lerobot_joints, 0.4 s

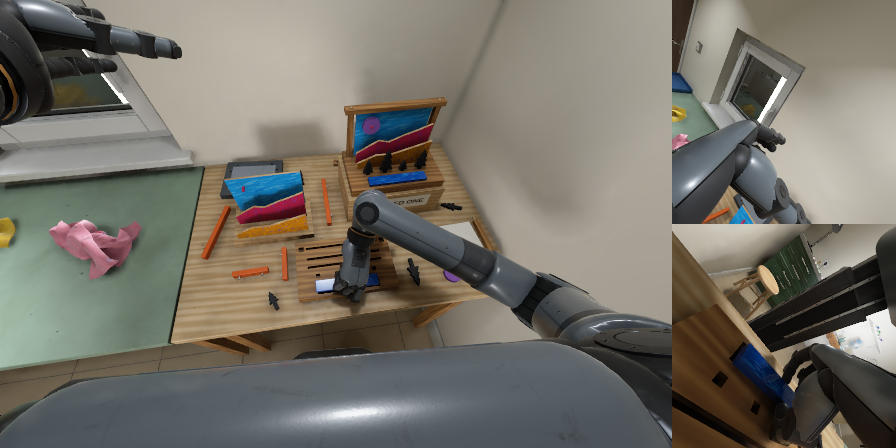R joints 21 37 -46 115 86 -97 -119, 325 -40 29, -1 40 -92, -100 6 3, 14, tips 18 25 107, 26 66 108, 6 44 73, -13 40 65. L joints -40 102 83 140 -111 72 -36, 446 195 525, 78 -50 -38, -54 -84 3, 96, tips 17 13 122, 29 -106 123, 6 -107 125, -18 -107 121. Torso joints 640. Base. Head -4 57. Camera 119 -5 641, 54 -4 -84, -8 -100 0
{"right_j1.pos": 20.9, "right_j2.pos": 36.6, "right_j3.pos": -46.3, "right_j4.pos": 115.2, "right_j5.pos": 85.6, "right_j6.pos": -97.3, "right_j7.pos": -119.3, "right_grip.pos": 14, "right_thumb_x.pos": 17.6, "right_thumb_y.pos": 25.1, "right_thumb_z.pos": 107.4, "right_index_x.pos": 25.7, "right_index_y.pos": 66.3, "right_index_z.pos": 108.4, "right_middle_x.pos": 5.6, "right_middle_y.pos": 44.1, "right_middle_z.pos": 72.8, "right_ring_x.pos": -13.1, "right_ring_y.pos": 40.2, "right_ring_z.pos": 64.7, "left_j1.pos": -39.9, "left_j2.pos": 102.2, "left_j3.pos": 83.1, "left_j4.pos": 140.5, "left_j5.pos": -110.6, "left_j6.pos": 72.1, "left_j7.pos": -35.5, "left_grip.pos": 100, "left_thumb_x.pos": 16.9, "left_thumb_y.pos": 12.7, "left_thumb_z.pos": 122.0, "left_index_x.pos": 29.1, "left_index_y.pos": -106.0, "left_index_z.pos": 123.5, "left_middle_x.pos": 5.6, "left_middle_y.pos": -106.9, "left_middle_z.pos": 124.6, "left_ring_x.pos": -18.0, "left_ring_y.pos": -107.0, "left_ring_z.pos": 121.0, "t1.pos": 639.8, "forward.pos": 0.0, "left.pos": 0.0, "turn_left.pos": 0.0, "pan.pos": -4.3, "tilt.pos": 57.5}

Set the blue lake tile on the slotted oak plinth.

{"right_j1.pos": 20.8, "right_j2.pos": 36.9, "right_j3.pos": -46.1, "right_j4.pos": 115.5, "right_j5.pos": 85.8, "right_j6.pos": -97.5, "right_j7.pos": -119.4, "right_grip.pos": 11, "right_thumb_x.pos": 18.2, "right_thumb_y.pos": 27.4, "right_thumb_z.pos": 106.7, "right_index_x.pos": 25.8, "right_index_y.pos": 63.5, "right_index_z.pos": 107.7, "right_middle_x.pos": 5.6, "right_middle_y.pos": 44.1, "right_middle_z.pos": 68.9, "right_ring_x.pos": -13.2, "right_ring_y.pos": 41.2, "right_ring_z.pos": 61.1, "left_j1.pos": -39.9, "left_j2.pos": 102.2, "left_j3.pos": 83.1, "left_j4.pos": 140.5, "left_j5.pos": -110.6, "left_j6.pos": 72.1, "left_j7.pos": -35.5, "left_grip.pos": 100, "left_thumb_x.pos": 16.8, "left_thumb_y.pos": 12.7, "left_thumb_z.pos": 122.0, "left_index_x.pos": 29.1, "left_index_y.pos": -106.0, "left_index_z.pos": 123.5, "left_middle_x.pos": 5.6, "left_middle_y.pos": -106.9, "left_middle_z.pos": 124.6, "left_ring_x.pos": -18.0, "left_ring_y.pos": -107.0, "left_ring_z.pos": 121.0, "t1.pos": 639.8, "forward.pos": 0.0, "left.pos": 0.0, "turn_left.pos": 0.0, "pan.pos": -4.3, "tilt.pos": 57.5}
